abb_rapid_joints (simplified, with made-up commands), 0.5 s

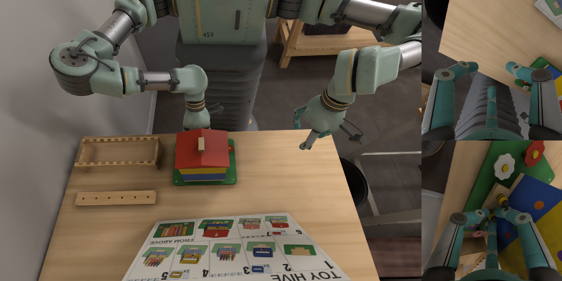R joints 96 20 -115 133 -153 94 -93, 415 -61 49, 40 3 -91, 91 8 41, 12, tips 0 -13 146, 13 7 147, -12 8 147. L joints 103 53 -91 115 -119 117 0, 436 261 189, 0 1 -100, 92 -40 0, 57, tips 0 37 147, 31 -18 146, -32 -18 147. Torso joints 320. Base. Camera 734 23 705, -46 -6 -89, -7 100 -3
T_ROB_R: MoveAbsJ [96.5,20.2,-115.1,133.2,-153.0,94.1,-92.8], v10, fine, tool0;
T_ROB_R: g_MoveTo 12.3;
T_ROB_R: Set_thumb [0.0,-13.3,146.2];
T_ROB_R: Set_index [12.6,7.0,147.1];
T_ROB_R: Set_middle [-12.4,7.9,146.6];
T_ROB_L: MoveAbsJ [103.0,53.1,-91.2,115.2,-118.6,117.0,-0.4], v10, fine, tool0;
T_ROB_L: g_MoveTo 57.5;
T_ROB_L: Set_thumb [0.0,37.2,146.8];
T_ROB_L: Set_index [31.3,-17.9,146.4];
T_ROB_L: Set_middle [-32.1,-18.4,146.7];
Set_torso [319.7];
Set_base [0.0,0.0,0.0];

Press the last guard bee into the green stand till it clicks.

T_ROB_R: MoveAbsJ [96.9,20.2,-114.9,133.4,-152.8,94.2,-92.8], v10, fine, tool0;
T_ROB_R: g_MoveTo 13.8;
T_ROB_R: Set_thumb [0.0,-16.2,147.0];
T_ROB_R: Set_index [12.7,7.5,146.0];
T_ROB_R: Set_middle [-13.4,8.7,146.9];
T_ROB_L: g_MoveTo 57.1;
T_ROB_L: Set_thumb [0.0,37.0,146.8];
T_ROB_L: Set_index [31.9,-17.8,146.4];
T_ROB_L: Set_middle [-32.0,-18.2,146.7];
Set_base [-0.1,0.0,0.0];
